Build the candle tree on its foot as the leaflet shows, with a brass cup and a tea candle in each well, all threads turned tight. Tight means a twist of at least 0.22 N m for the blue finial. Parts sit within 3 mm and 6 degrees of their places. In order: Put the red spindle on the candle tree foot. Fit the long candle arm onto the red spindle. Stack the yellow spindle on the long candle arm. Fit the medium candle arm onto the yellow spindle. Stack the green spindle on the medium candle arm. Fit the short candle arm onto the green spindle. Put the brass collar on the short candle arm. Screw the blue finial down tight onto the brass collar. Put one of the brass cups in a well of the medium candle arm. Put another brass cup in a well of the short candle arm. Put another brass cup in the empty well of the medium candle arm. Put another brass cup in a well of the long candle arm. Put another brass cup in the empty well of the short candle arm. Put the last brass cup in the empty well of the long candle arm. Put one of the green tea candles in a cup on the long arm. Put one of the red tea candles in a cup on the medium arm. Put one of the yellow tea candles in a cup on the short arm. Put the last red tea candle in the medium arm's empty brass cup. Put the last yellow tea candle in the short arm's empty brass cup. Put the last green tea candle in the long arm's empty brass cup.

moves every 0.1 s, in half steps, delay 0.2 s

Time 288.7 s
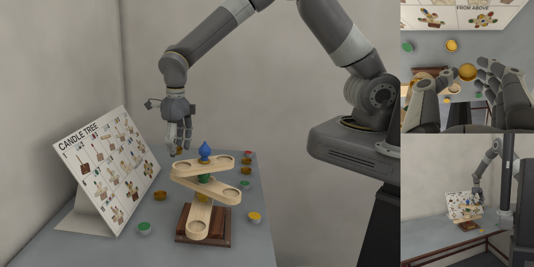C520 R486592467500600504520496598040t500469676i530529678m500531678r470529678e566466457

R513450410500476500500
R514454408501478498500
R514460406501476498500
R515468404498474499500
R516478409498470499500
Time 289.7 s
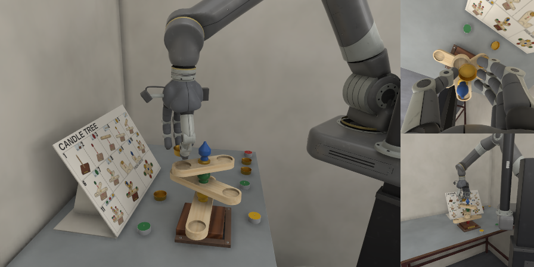C520 R494572420498600505470495595040t500469676i530529678m500531678r470529678e578457443

R501516498
R502506501500500500500
hold
hold
hold
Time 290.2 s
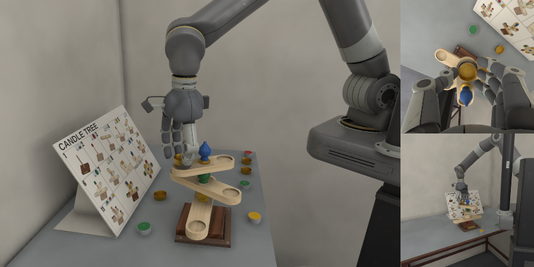C520 R494577417498600504463496593040t500469676i530529678m500531678r470529678e577459442

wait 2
R500504500
R501510498
R501514498
R500512500
R500508500
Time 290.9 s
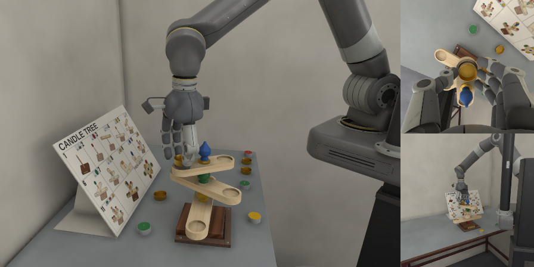C520 R494578417498600504463496593040t500469676i530529678m500531678r470529678e576459442

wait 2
Rt500501500m500498500
Rt500501500m500499500
Rt500499500i500501500m500501500r500501500
R499498502t500498500i500503500m500502500r500502500
R499490502t500496500i500504500m500503500r500504500
R499480502500498500500t500495500i500505500m500504500r500505500
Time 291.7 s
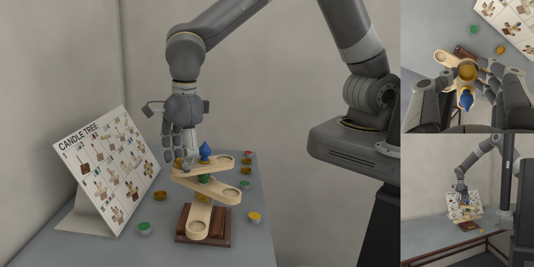C520 R494579417498600504463496593041t500468676i530529678m500532679r470529678e576460442

R498470508500492500500t500494499i500505500r500505500
R492466519500482500500
R482472545500466500500
R472484571500454500500t500497500i500503500m500502499r500503500
R468502584500450500500t500498500
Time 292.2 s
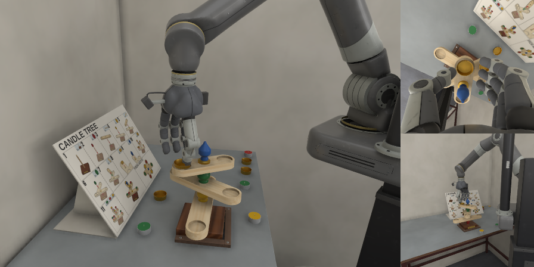C520 R493573419498600504457496590051t500462676i530535678m500536679r470535678e578458443

R467522586499450497500
R466540582501450498500
R467552580500450500500
R470564570499454502500
R471574560499460502500
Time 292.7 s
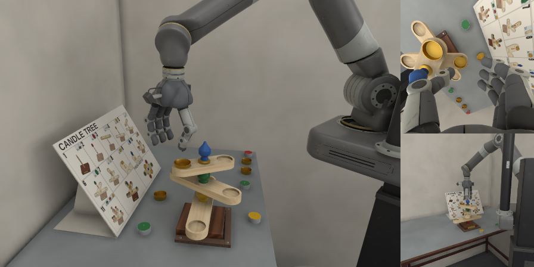C520 R485576441497600503420496561055t500460676i530538678m500538678r470538678e572461454

R474586544500466500500
R478594531500470500500
R481598519499476502500
R484598512499480502500
R486592506501484503500
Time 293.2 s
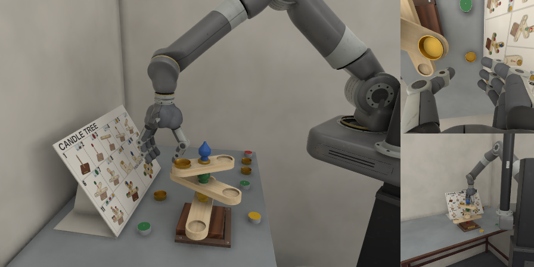C520 R477598456498600501404497527056t500460676i530538678m500538678r470538678e560473464

R489582503501486503500
R494562500
R498540499499498502500
R500520500
hold
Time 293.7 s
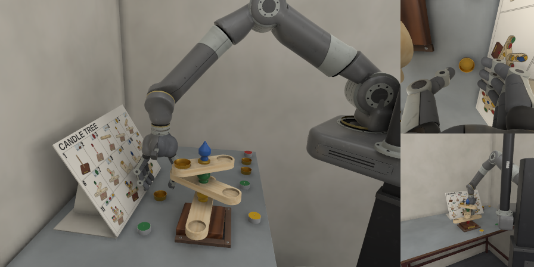C520 R473622458497600501401497513056t500460676i530538678m500538678r470538678e549487467

hold
hold
R501514498
R501528498t500504500i500496500m500496500r500496500
R500530500
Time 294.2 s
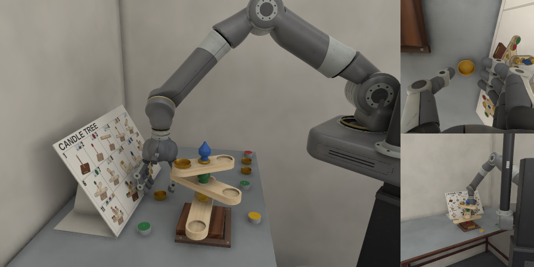C520 R473624458496600500401496512056t500460676i530538678m500538678r470538678e548489467

R499522502t500504500i500496500m500496500r500496500
R502512501t500505500i500496500m500496500r500496500
R500504500i500496500m500496500r500496500
Rt500500501i500501500m500501500r500501500
Rt500507499i500497500m500497500r500497500
